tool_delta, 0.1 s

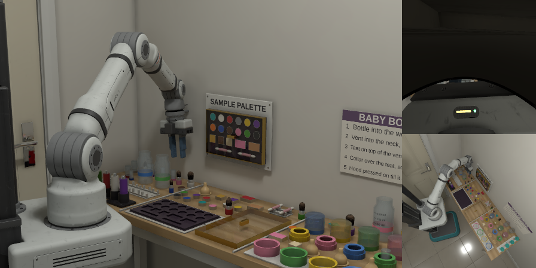R -80 504 2020, 7 99 -7, 80 -10 -59, 29. Base. Camera 613, 0 21 98, 100 0 0

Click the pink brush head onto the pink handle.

R501499529510501512500 B500500500
